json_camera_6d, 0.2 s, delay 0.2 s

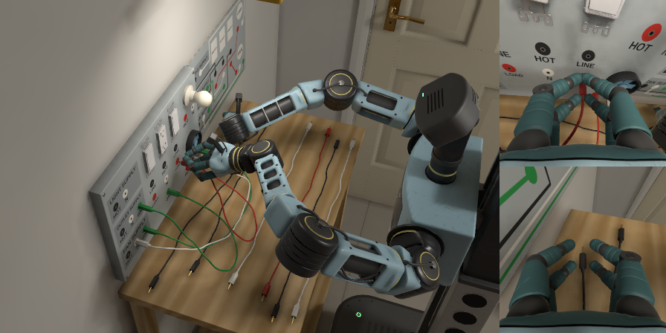R -28 -141 1702, 6 -19 98, 100 6 -5, 19, tips 19 -18 131, 19 18 131, -19 18 131, -19 -18 131. L -144 -14 1395, -82 2 57, 35 -78 53, 0, tips 19 5 131, 19 -7 131, -19 -9 131, -19 9 132. Base. Camera 1169, 0 -70 -71
{"right": {"position": [-0.028, -0.141, 1.702], "rotation": [0.050, -0.980, -0.193, 0.997, 0.062, -0.054], "gripper": 0.019, "thumb": [0.019, -0.018, 0.131], "index": [0.019, 0.018, 0.131], "middle": [-0.019, 0.018, 0.131], "ring": [-0.019, -0.018, 0.131]}, "left": {"position": [-0.144, -0.014, 1.395], "rotation": [-0.453, -0.629, -0.631, 0.346, -0.777, 0.526], "gripper": 0.000, "thumb": [0.019, 0.005, 0.131], "index": [0.019, -0.007, 0.131], "middle": [-0.019, -0.009, 0.131], "ring": [-0.019, 0.009, 0.132]}, "base": [0.000, 0.000, 0.000]}

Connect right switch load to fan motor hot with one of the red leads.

{"right": {"position": [-0.028, -0.141, 1.702], "rotation": [0.050, -0.980, -0.193, 0.997, 0.061, -0.055], "gripper": 0.019, "thumb": [0.019, -0.018, 0.131], "index": [0.019, 0.018, 0.131], "middle": [-0.019, 0.018, 0.131], "ring": [-0.019, -0.018, 0.131]}, "left": {"position": [-0.152, -0.015, 1.398], "rotation": [-0.452, -0.630, -0.632, 0.346, -0.777, 0.527], "gripper": 0.000, "thumb": [0.019, 0.001, 0.129], "index": [0.019, -0.001, 0.128], "middle": [-0.019, -0.001, 0.128], "ring": [-0.019, 0.000, 0.128]}, "base": [0.000, 0.000, 0.000]}
